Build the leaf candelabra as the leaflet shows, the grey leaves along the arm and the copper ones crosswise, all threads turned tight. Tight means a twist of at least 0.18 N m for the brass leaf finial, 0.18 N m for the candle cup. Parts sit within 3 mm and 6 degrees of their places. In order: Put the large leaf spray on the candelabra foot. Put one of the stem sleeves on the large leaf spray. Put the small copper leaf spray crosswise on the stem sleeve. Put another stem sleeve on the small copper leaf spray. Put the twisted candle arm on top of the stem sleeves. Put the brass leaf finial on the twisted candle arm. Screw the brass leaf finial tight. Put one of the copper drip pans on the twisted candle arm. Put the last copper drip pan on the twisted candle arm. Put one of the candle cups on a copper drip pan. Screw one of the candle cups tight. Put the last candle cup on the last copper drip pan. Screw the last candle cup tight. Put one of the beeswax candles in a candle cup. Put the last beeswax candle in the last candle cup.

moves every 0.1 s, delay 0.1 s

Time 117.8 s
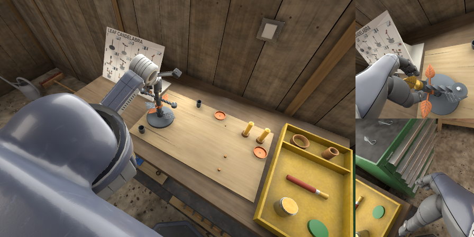C552 R620621213498572569588534467096t515488623i521606624m504606625r487607622l472604602e550634204 L479627387501600500511500401034t515478624i523428626m506429625r490460566l479461559e428609311 E541551

L500500498499449501500
L500500499499453501500e530489532
L502500499499461501500e509464538
L500499498499470501500e491443539
L496499498499476501500e491443531
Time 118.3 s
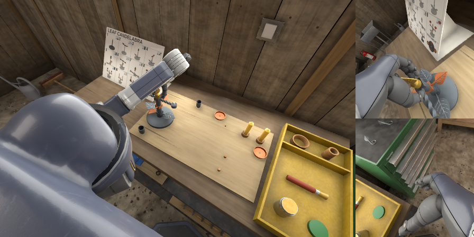C552 R620621212498572569588534467096t515488623i521606624m504606625r487607622l472604602e550634204 L480628387500600501582500443034t515478624i523428626m506429625r490460566l479461559e439602328 E541551

L497499498499479500500e500453523
L499498499499479500500e506462518
L500499499499474500500e513463518
L500499499500462500500e522458520
L500498499500451500500e528460518
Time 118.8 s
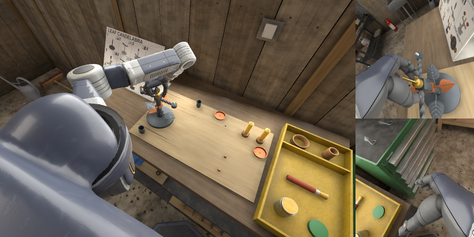C552 R620621212498572569588534467096t515488623i521606624m504606625r487607622l472604602e550634204 L479628387500600500599500487034t515478624i523428626m506429625r490460566l479461559e440576341 E541551

L500498499500447500500e530468514
L500498499500455500500e524479509
L500498499500476499500
hold
hold
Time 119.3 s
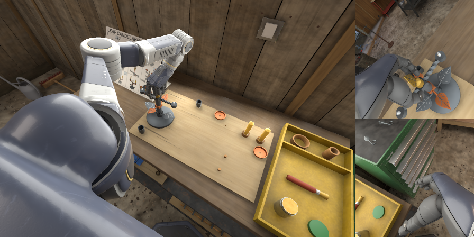C552 R620621212498572569588534467096t515488623i521606624m504606625r487607622l472604602e550634203 L479627387500600500583500556034t515478624i523428626m506429625r490460566l479461559e452562347 E541551

hold
L500500499500500500500t500496500i500507499m500505500
hold
Lt500496500i500506500m500505500
Lt500496500i500504500m500505500
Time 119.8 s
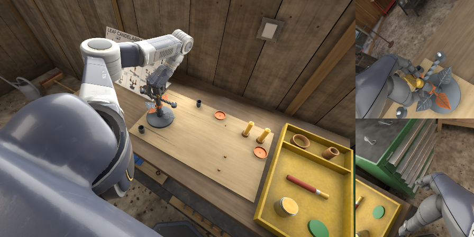C552 R620621212498572569588534467096t515488623i521606624m504606625r487607622l472604602e551634203 L479627387500600500583500556026t515474624i523434625m506433625r490460566l479461559e452562347 E541551

Li500504500m500505500
Lt500497500i500501500m500505500
Lt500496500m500505500
Li500499500m500500499
Lt500496500m500499499
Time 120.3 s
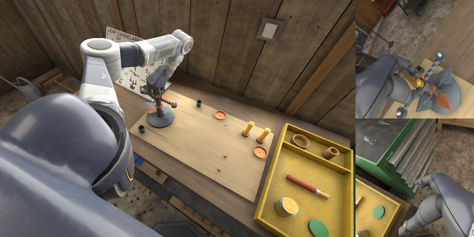C552 R620621212498572569588534467096t515488623i521606624m504606625r487607622l472604602e551634204 L479627387500600500583500556017t516469624i524436626m506438626r490460566l479461559e452562347 E541551

Lt500501500i500501500m500502499
Lt500497499i500504499m500505499
Lt500494498i499505498m500506498r500500497l500499498
L500499499500508500500i499505499m500506498l501500497e500489500
L501499499500528500500t500493498m500506498r500500497l501500497e498469499
L500498499500545500500t500492498r500500497l501500498e490466496
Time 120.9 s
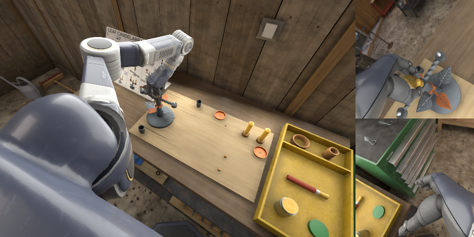C552 R620621212498572569588534467096t515488623i521606624m504606625r487607622l472604602e551634204 L479628387500600500586500551015t515468624i524437625m506439625r490460564l479461557e452560347 E541551

L499499499500550500500t500492498i499507498m500506498r500500497l500500498
L500499500500551500500t500491497m500507497r500500497l500500498e477480490
L500499500500551500500t501490497r500500497l500500498
L500499500500551500500l500499498
L501498501501551499500r500499498l500499498
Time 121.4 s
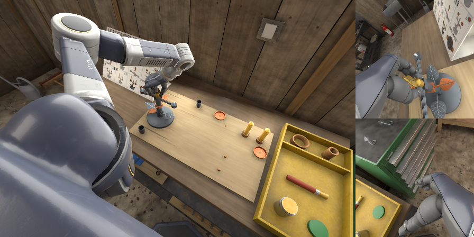C552 R620621213498572569588534467096t515488623i521606624m504606625r487607622l472604602e550634204 L479628387499600499593500463014t515467624i523437625m506439625r491460559l479461554e442547343 E541551

L501498501501551499500e464486476
L502499500500551499500
L502499500500551499500t501489497m500505498r499499499l500499499e465491470
L502498500500549499500e465500469
L503499499500545499500
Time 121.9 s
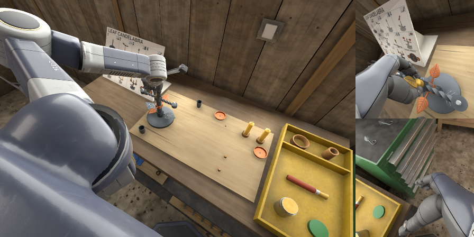C552 R620621213498572569588534467096t515488623i521606624m504606625r487607622l472604602e551634204 L479628387499600499521499402014t515468624i523438625m506440625r490459557l479460552e423540330 E541551

L503499499501536499500r500499499l500499499
L503498499501528499500
L503499499500524499500e496496493
L503499499500523499500
L502498499500523499500
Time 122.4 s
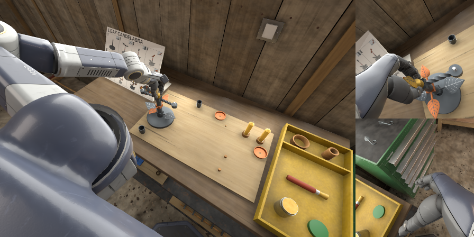C552 R620621213498572569588534467096t515488623i521606624m504606625r487607622l472604602e551634204 L479628387499600500457499410014t515468624i523438625m506440625r490458556l478458551e414538320 E541551

L503498499500524499500e485533492
L503499499499524499500
L502498499499524499500
L503498498500528500500i500503499r500499500
L503499498500535500500t500487496e506532509
